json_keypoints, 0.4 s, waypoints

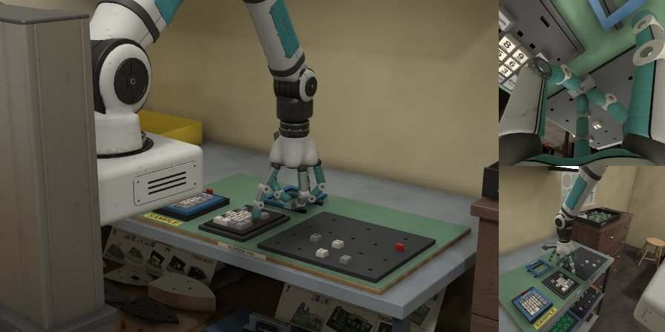R 577 67 62, 0 0 -100, 11 -99 1, 15, tips 0 -16 133, 89 -29 145, 8 13 132, -8 13 133, -90 -29 145. Base. Camera -658 -990 640, 69 66 -29, 69 -72 0
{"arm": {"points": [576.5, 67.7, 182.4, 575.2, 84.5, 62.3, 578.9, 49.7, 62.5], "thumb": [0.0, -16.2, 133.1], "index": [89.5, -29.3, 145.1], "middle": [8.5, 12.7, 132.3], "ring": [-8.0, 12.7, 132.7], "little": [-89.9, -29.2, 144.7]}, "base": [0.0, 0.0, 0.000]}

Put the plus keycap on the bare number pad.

{"arm": {"points": [516.2, 115.0, 173.7, 515.2, 124.6, 53.7, 517.2, 104.5, 53.8], "thumb": [0.0, -9.7, 128.2], "index": [89.1, -29.3, 145.3], "middle": [8.4, 7.9, 129.6], "ring": [-9.0, 5.7, 129.7], "little": [-89.6, -29.3, 144.9]}, "base": [0.1, -0.1, 0.000]}
